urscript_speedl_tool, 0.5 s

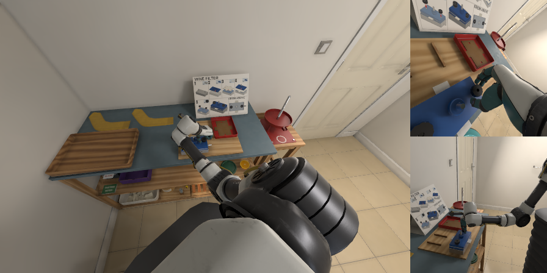R -7 644 521, -1 100 -1, 80 1 60, 37, tips 15 21 124, 24 72 125, 6 73 125, -10 42 59, -22 41 52. Base. Head -41 50. Camera 1539, 0 77 64, 100 0 0

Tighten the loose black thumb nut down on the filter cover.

speedl(in_tool([-0.001, 0.000, -0.001, 0.00, 0.00, -1.91]), a=5)
rq_move(157)
set_thumb([-0.001, 0.004, 0.000])
set_index([0.000, 0.000, 0.000])
set_middle([0.000, 0.000, 0.000])
set_ring([0.000, -0.003, 0.010])
set_little([0.002, -0.003, 0.010])
set_base([0.000, 0.000, 0.000])
set_head([0.00, 0.00])
